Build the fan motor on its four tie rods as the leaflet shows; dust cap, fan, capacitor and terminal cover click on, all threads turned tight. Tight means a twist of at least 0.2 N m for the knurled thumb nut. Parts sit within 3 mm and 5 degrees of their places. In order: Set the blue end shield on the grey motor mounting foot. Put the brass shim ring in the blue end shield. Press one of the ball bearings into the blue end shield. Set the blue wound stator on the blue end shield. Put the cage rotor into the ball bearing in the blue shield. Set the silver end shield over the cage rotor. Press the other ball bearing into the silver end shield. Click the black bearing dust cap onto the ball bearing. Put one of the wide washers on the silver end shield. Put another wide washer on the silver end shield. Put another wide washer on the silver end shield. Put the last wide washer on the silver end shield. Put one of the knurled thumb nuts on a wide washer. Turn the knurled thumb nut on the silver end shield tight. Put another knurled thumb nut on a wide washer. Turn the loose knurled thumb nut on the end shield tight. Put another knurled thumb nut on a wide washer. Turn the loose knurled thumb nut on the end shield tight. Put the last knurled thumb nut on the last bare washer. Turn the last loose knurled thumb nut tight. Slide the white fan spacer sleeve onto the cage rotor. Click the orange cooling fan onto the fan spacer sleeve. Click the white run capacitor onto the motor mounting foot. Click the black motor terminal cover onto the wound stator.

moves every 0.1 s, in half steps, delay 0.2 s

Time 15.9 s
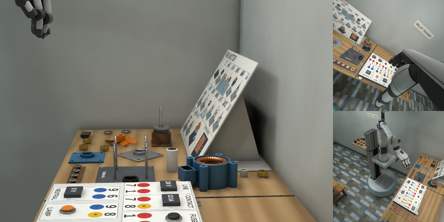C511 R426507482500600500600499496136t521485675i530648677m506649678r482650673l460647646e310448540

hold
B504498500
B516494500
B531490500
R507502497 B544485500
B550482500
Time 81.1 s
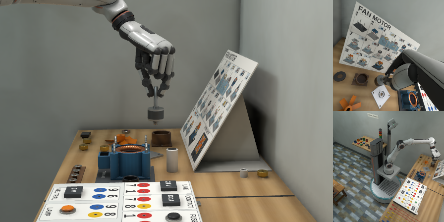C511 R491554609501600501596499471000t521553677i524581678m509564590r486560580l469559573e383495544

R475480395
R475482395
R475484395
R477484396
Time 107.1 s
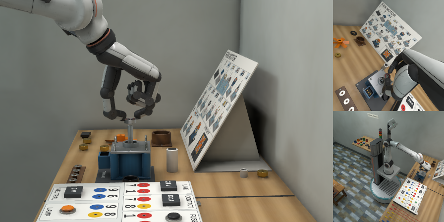C511 R479562548497600507588499547009t524545655i525586657m509564589r486560580l469559572e352486517

hold
R501508498
R501516498
R500518500
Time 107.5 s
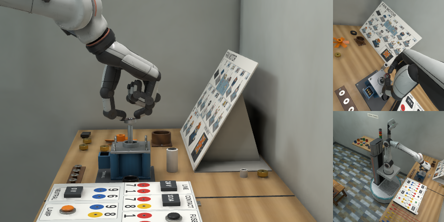C511 R479562548498600506588499547009t524545655i525586657m509564589r486560580l469559572e351486517

R498514499
R498510499
hold
hold
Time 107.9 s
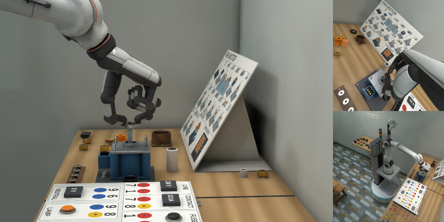C511 R479565548498600506589499547009t524545655i525586656m509564589r486560580l469559572e352486517

R498504499t501509497i501492497r500501499
R498502499t500503499i500497499r500501500
R498500499t500499500i500501500r500499500
Rt500498500r500499500
R498498499i500502500
R498496499
R498492499496500492500t500501500i500502500m500500502r500500502l500499501
R496488499493502485500m500499507r500499506l501496504
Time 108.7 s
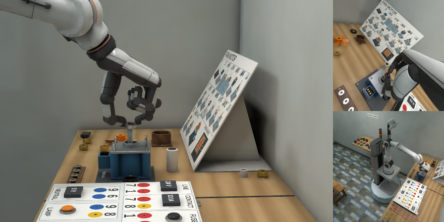C511 R479565548498600506588499547011t524543654i525588656m509564589r486560580l469559572e352486517

R496490499495502487500m500499508r500499505l501497507
Rm500500509r500498509l501499505
Rm500499508l501500503
Rt500503500i500497500m500499507r500499507l501500506
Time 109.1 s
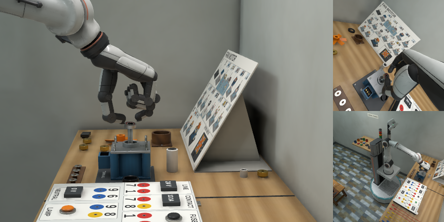C511 R479564548505600503589494546011t524544655i525589656m509563596r486559585l469556576e347487517

Rt500505500i500495500
Ri500495500
Rt500503500i500496500
Rt500502500l500500501
